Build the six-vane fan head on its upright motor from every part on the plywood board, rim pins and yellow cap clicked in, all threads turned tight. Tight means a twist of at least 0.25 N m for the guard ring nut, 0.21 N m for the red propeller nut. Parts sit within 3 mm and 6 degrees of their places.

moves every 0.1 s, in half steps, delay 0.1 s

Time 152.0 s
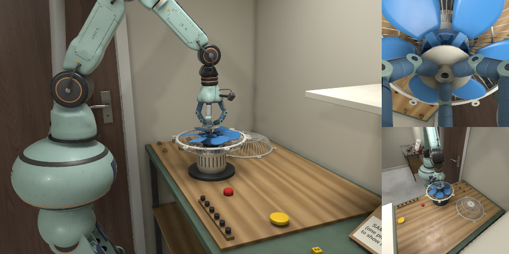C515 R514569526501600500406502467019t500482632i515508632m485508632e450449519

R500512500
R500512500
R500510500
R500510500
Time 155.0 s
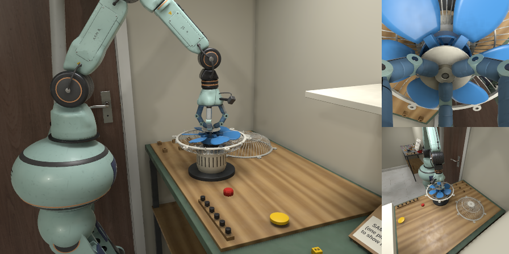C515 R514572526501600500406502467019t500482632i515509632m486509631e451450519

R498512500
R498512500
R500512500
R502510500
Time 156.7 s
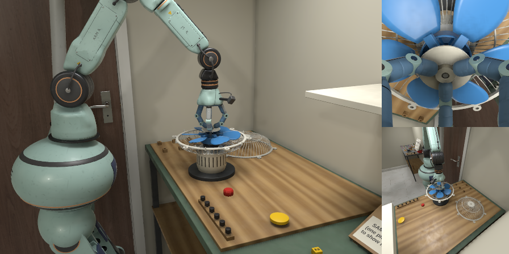C515 R514568526502600500406502467024t500480632i517510632m483510632e448448519

R500468500i507504500m493504500
Ri504502500m496502500
hold
hold
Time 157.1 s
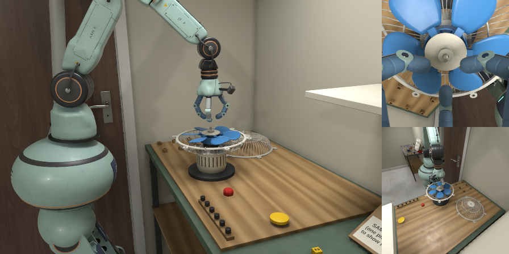C515 R514562526502600500406502467040t500472632i524514632m476514632e446447519

Rt500500501i500500501m499500501
Rt500494506i506503506m494503506
Rt500478514i520512514m480512514
Rt500463515i531518515m468518515
Rt500455507i536521508m464521508
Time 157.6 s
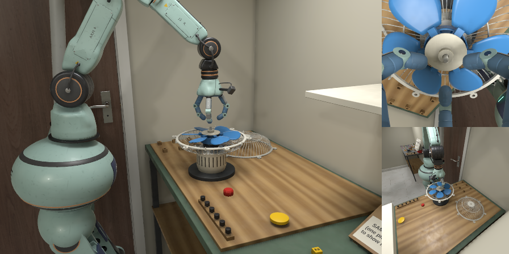C515 R514563526502600500406502467068t500458643i536521643m464521643e446447519

Ri527516501m473516501
Rt500483498i517510498m483510498
hold
hold
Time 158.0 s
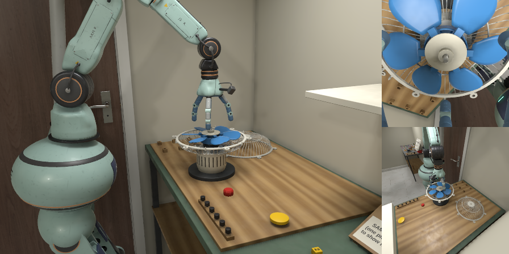C515 R514563526501600500406502467142t500419647i570540647m430540647e446447519

R498482496500480500500t500506501i495497500m505497500
R491464489500458500500t500515500i490494500m511494500
R476458467500436500500t500512500i491495500
R461464446500420500500t500508499i492495499m509495499
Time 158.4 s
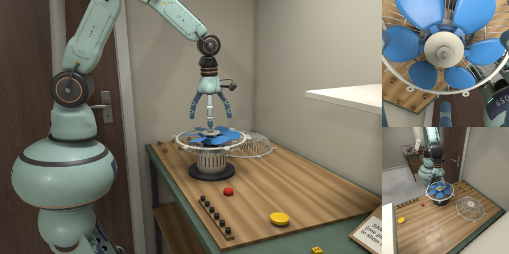C515 R513558524502600501415502448129t500428648i563537647m437537647e441444517

R451466429502410500500t500505499i491495499m509494499
R445470421502406500500i491495500m510494500
R443474417500404498500t500505500i490494500m510494500
R447478419500402498500t500507500i490494500m511494500
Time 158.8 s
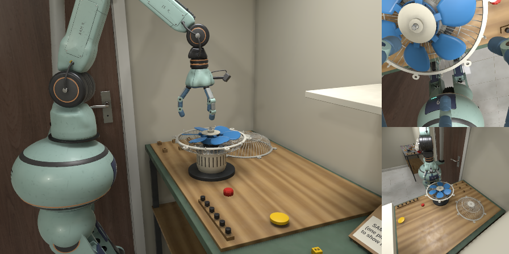C515 R502551509502600502466503406108t500435646i553531647m448530646e428439512

R455484423500402498500t500508500i490494500m511494500
R467494428500402498500t500508500i490494500m511494500
R482504431500400498500t500508500i490494500m510494500
R494514438500400498500t500508500i490494500m510494500
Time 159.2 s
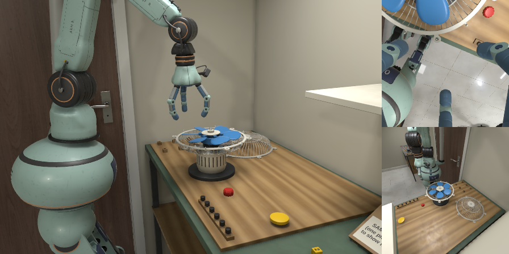C515 R493548492502600504538503408083t500445647i541524647m461523647e424437510

R509524445500402496500t500509500i489494500m510494500
R521534451500402494500t500511500i490495500m504497500
R533544458500402494500t500512500i495497500m504497500
R546552461500400494500t500512500i496498500m503498500
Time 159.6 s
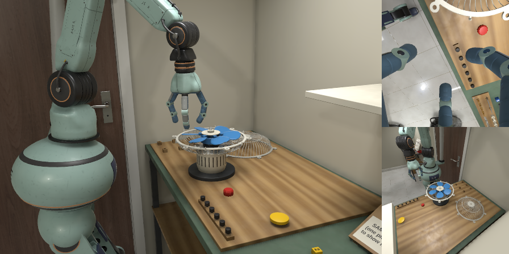C515 R495554481502600506590500457059t500457647i529517647m470517647e433441504

R558562466498402494500t500501500
R564568472500402494500t500503499i493496498m508496498
R569574476500402492500t500501500i499499500m501500500
R571580480500402492500t500506499i496497498m504498499
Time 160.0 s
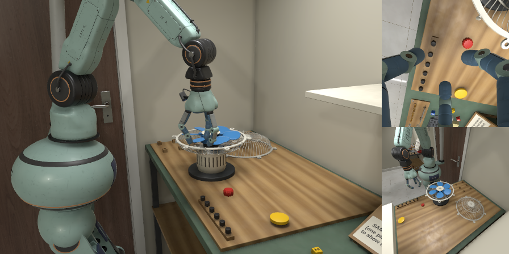C515 R508568474501600507596497529046t500463646i524514646m475514646e450451496

R567588490500406492500t500503501i503501501m498501501
R558592502500416492500t500501500i501500500m500499500
R543592517500432492500t500503499i497498499m504498499
R528588530500450494500t500502500i502501500m498501500
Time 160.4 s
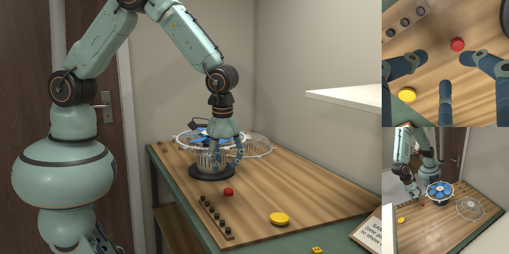C515 R522587472501600508558493581044t500467647i525514646m475514646e467465491

R512572535500470496500
R502548532500488496500
R497524518m498501501
hold
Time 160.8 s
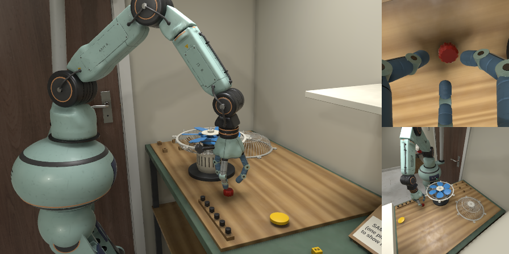C515 R525600479502600508541492591045t500469647i526515646m474515646e472471493

R498500500500500500500
hold
R500502500
R500514502500498500500
R502528504500494500500
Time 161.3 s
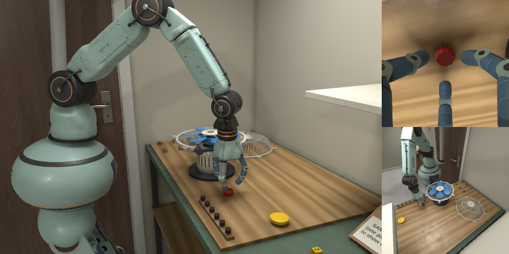C515 R524601479502600508541492591046t500469647i527515646m473515647e473472493

R502534502
R500530500
R500518500
hold
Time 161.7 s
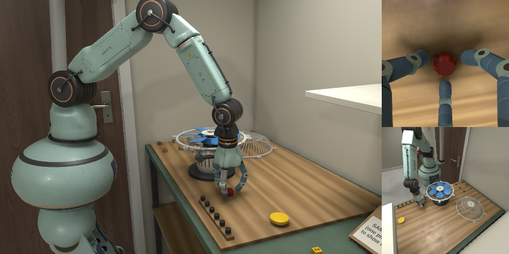C515 R524608480502600508538492592046t500469647i527515646m473515647e476476492

hold
hold
Rt500505500i497498501m505497500
hold
Rt500505500i496498500m505497500
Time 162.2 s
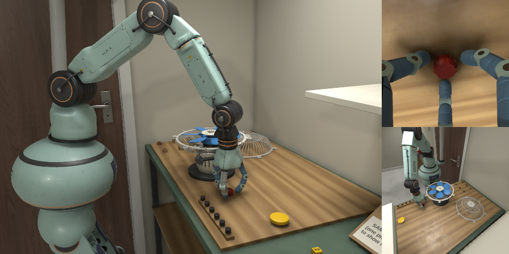C515 R525608480502600508538492592040t500473647i525514647m476514647e476476492

Rt500505500i495498500m505497500
Rt500505500i495498500m505497500
Rt500505500i495498500m505497500
Rt500505500i495497500m505497500
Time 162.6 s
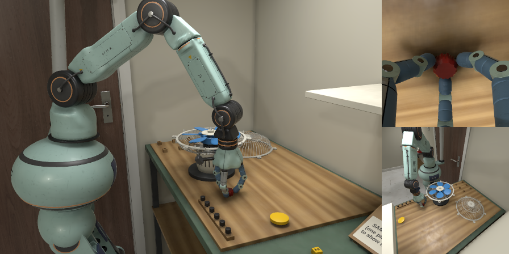C515 R525608480502600508538492592029t500478647i520512647m481511647e476476492

Rt500501499i498499499m502499499
Rt500508496i489493494m512493494
Rt500516492i479488488m521488487
Rt500522489i474485483m527485482
Rm526485483
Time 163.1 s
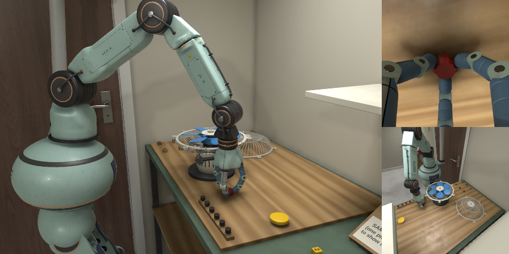C515 R525608480502600508538492592025t500480646i518510646m483510646e476476492

R500488498500496500500i475486484
R502466494500488498500
R503438488500472498500
R505412482498452498500
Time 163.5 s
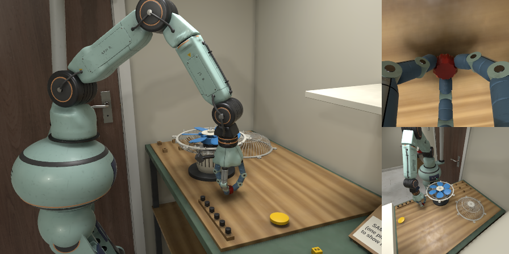C515 R525603479502600508532492594024t500480646i518511646m483510646e472472492

R505396488496436498500
R500388504496426498500
R496386528496422498500
R489394551496422500500
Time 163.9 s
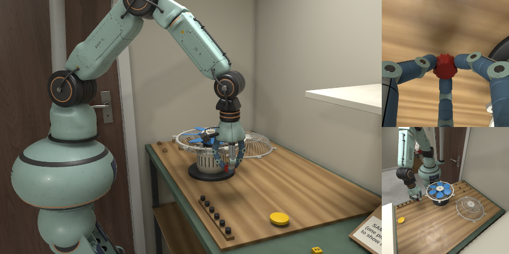C515 R525580478501600506483495598024t500480646i518511646m483510646e462459497

R484410571498422500500i475486485m524484484
R482428589498422500500
R478450604498422502500
R477474612498422502500
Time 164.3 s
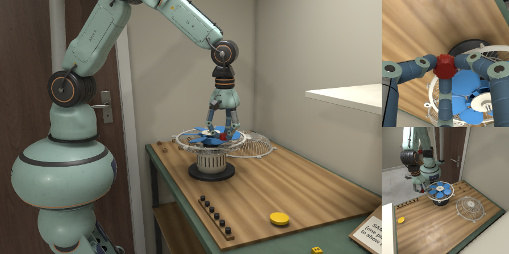C515 R521562494499600502431498572024t500480646i518511646m483510646e452450508

R475492616500424502500
R475502612500430502500
R480508593500444502500
R484514567502460502500
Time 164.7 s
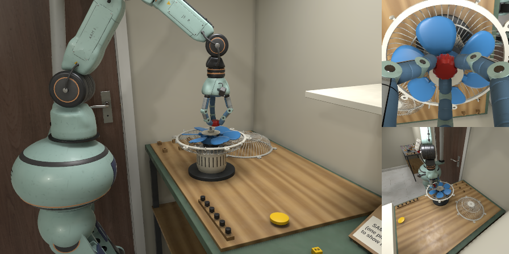C515 R515560519497600499403497525024t500480646i518511646m483510646e448447517

R492514539502476502500
R497508514
R500502502502498500500
hold
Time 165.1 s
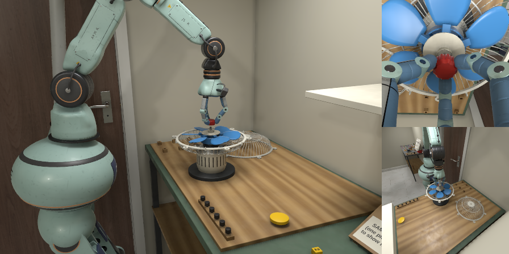C515 R514563526496600499401496510024t500480646i518511646m483510646e448448519

hold
R500502500500502500500i476485485
R500506500502504500500
R500510500
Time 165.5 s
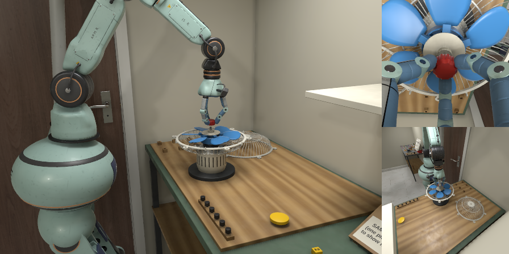C515 R514563526496600500401496511024t500480646i518511646m483510646e448448519

R500510498
R500512498
R500512500
R500512500
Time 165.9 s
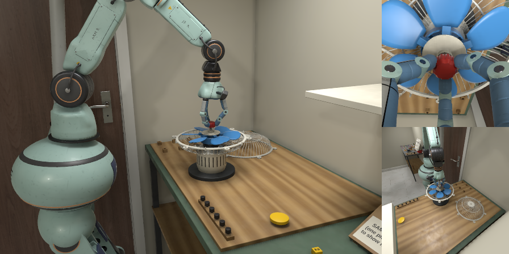C515 R514565526496600501401496512024t500480646i518510646m483510646e450449519

R502510500
hold
hold
R500500498500544500500
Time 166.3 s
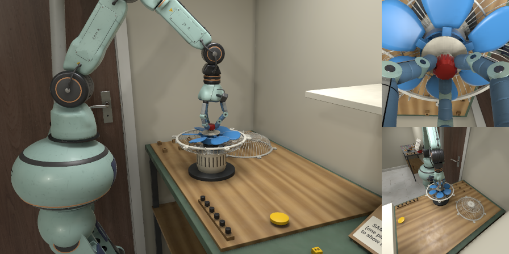C515 R514567526496600501401496512024t500480646i518511646m483510646e450449519

R500500500500588500500
R500500500500604500500
R500500498500604500500
R500500498500604500500
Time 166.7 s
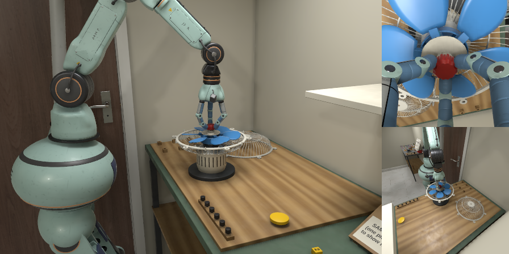C515 R514567526498600503425496566024t500480646i518510646m483510646e450449518

R500500500500604500500
R500500500500604500500
R500500500500604500500
R500500500500604500500t500521489i477485486m524483484
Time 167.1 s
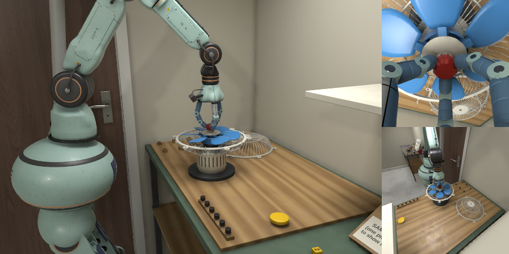C515 R514567526501600504494496600024t500480646i518510646m483510646e448448518

R500500500500604500500
R500500500500604500500
R500500500500604500500
R500500500500604500500
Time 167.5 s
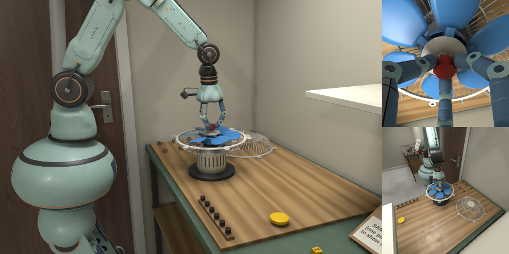C515 R514567526503600503566495575024t500480646i518510646m483510646e447447518

R500500502500602500500
R500500502500602500500
R502500500500604500500
R502500502500604500500
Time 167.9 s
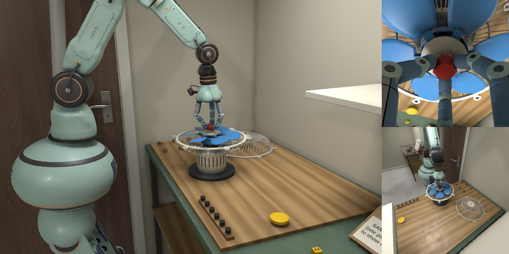C515 R514567526504600501600496508024t500480646i518510646m483510646e447447519

R502500502500606500500
R502500502500606500500
R502500502498604500500
R502500500498604500500
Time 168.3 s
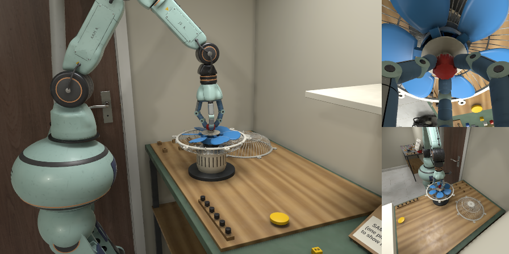C515 R514567526503600498576496436024t500480646i518510646m482509646e448448520

R502500500500606498500
R502500500500606498500
R502500500500602500500
R502500500500604500500
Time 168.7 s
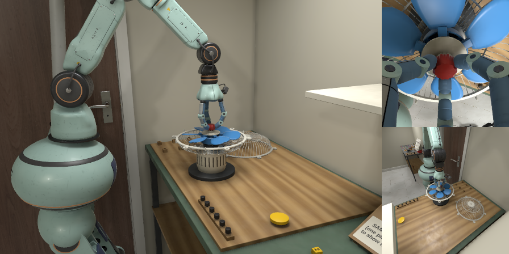C515 R514567526501600496509496400024t500480646i518510646m482509646e449448520

R502500500500606500500
R502500500500604500500
R502500500500604500500
R502500500500604500500
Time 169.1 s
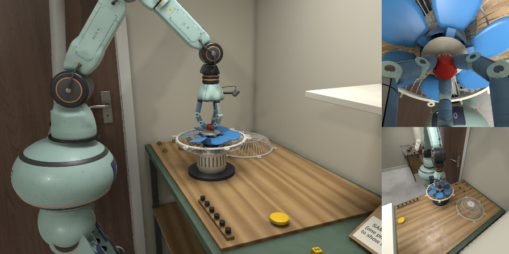C515 R514567526498600497436497423024t500480646i518510646m482510646e450449520

R502500500500598500500
R502500500500560500500
R502500500500522500500
hold
